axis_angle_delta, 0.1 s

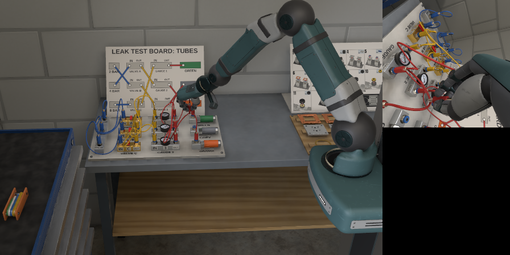R 474 -467 975, -10 -49 -87, 97 -26 3, 5, tips 15 36 124, 24 54 125, 6 57 125. Base. Camera 568 1035 1797, -6 -85 -52, -100 7 0

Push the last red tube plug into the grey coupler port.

position: -1.6 -4.2 -0.6; rotation: 0.05 -0.10 -0.99 4.2; gripper: 0.0; thumb: 0.1 1.1 -0.3; index: -0.1 -0.4 -0.1; middle: 0.0 -0.6 -0.3
base: 0.0 0.0 0.0
